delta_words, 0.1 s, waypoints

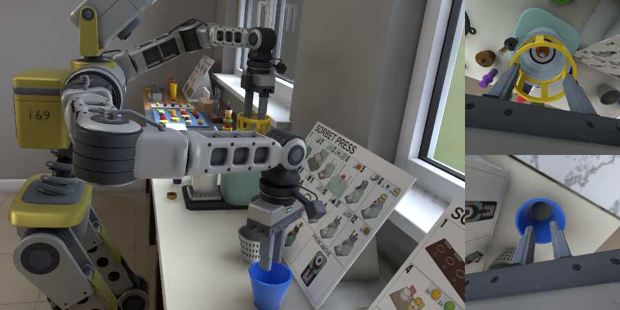R 100 403 668, 0 100 0, -61 0 -79, 24. L 80 245 1159, 0 100 1, 42 1 -91, 68. Base. Camera 497, 2 30 95, 100 -8 0

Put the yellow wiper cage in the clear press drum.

R right 0 tipaway 0 L down 42 cw 1 open 3 B500500500
